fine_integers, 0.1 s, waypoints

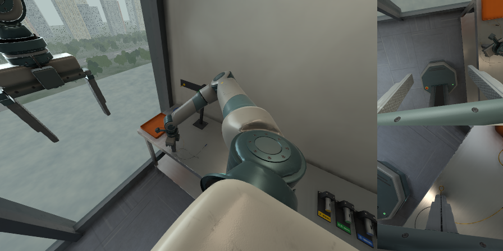R 502 -419 12, 0 0 -100, 45 -89 0, 0. L 515 -95 497, 0 0 -100, 0 -100 0, 128. Camera 106 -69 742, 44 -58 -69, -79 -61 0
50240,-41861,1203,-30543,-7310,24,30,51474,-9474,49679,-31405,-22,25,12800

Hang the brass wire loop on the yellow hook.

50557,-41986,1571,-30488,-7297,-124,290,51434,-9478,49680,-31417,-26,8,12800
